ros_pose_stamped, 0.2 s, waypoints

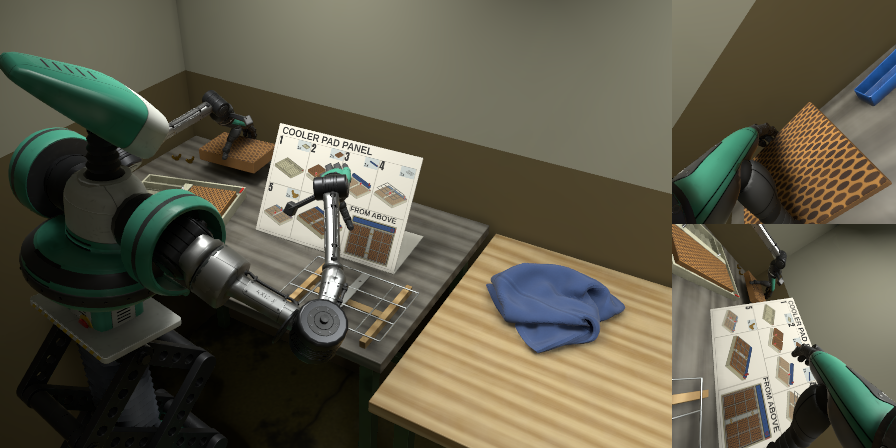R 513 -206 1031, 51 -1 -86, 50 82 28, 96, tips 15 -33 109, 21 127 110, 4 128 111, -12 128 107, -30 122 87. L 706 378 904, -3 15 -99, -98 -20 0, 96, tips 15 25 116, 21 -119 116, 4 -119 118, -12 -118 115, -28 -111 98. Base. Camera -563 -1126 1923, 63 55 -56, 65 -76 -1
right_pose: {position: {x: 0.5129, y: -0.2059, z: 1.0309}, orientation: {x: 0.295, y: 0.919, z: 0.073, w: 0.251}}
right_gripper: {position: 0.0960}
right_thumb: {thumb_x: 0.0153, thumb_y: -0.0335, thumb_z: 0.1091}
right_index: {index_x: 0.0212, index_y: 0.1267, index_z: 0.1096}
right_middle: {middle_x: 0.0039, middle_y: 0.1277, middle_z: 0.1109}
right_ring: {ring_x: -0.0125, ring_y: 0.1281, ring_z: 0.1070}
right_little: {little_x: -0.0297, little_y: 0.1223, little_z: 0.0869}
left_pose: {position: {x: 0.7058, y: 0.3776, z: 0.9044}, orientation: {x: -0.771, y: 0.632, z: 0.061, w: 0.050}}
left_gripper: {position: 0.0960}
left_thumb: {thumb_x: 0.0151, thumb_y: 0.0254, thumb_z: 0.1159}
left_index: {index_x: 0.0211, index_y: -0.1194, index_z: 0.1156}
left_middle: {middle_x: 0.0038, middle_y: -0.1187, middle_z: 0.1180}
left_ring: {ring_x: -0.0123, ring_y: -0.1179, ring_z: 0.1146}
left_little: {little_x: -0.0282, little_y: -0.1105, little_z: 0.0980}
base: {forward: 0.0000, left: 0.0000, turn_left: 0.000}

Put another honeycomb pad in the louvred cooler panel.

right_pose: {position: {x: 0.5127, y: -0.2059, z: 1.0310}, orientation: {x: 0.295, y: 0.919, z: 0.073, w: 0.251}}
right_thumb: {thumb_x: 0.0151, thumb_y: -0.0340, thumb_z: 0.1084}
right_index: {index_x: 0.0211, index_y: 0.1276, index_z: 0.1088}
right_middle: {middle_x: 0.0038, middle_y: 0.1278, middle_z: 0.1108}
right_ring: {ring_x: -0.0124, ring_y: 0.1285, ring_z: 0.1069}
right_little: {little_x: -0.0298, little_y: 0.1233, little_z: 0.0861}
left_pose: {position: {x: 0.7056, y: 0.3769, z: 0.9212}, orientation: {x: -0.771, y: 0.632, z: 0.061, w: 0.049}}
left_thumb: {thumb_x: 0.0138, thumb_y: 0.0017, thumb_z: 0.1238}
left_index: {index_x: 0.0210, index_y: -0.1047, index_z: 0.1207}
left_middle: {middle_x: 0.0038, middle_y: -0.1066, middle_z: 0.1210}
left_ring: {ring_x: -0.0122, ring_y: -0.1156, ring_z: 0.1156}
left_little: {little_x: -0.0283, little_y: -0.1106, little_z: 0.0980}
base: {forward: 0.0001, left: -0.0001, turn_left: 0.000}
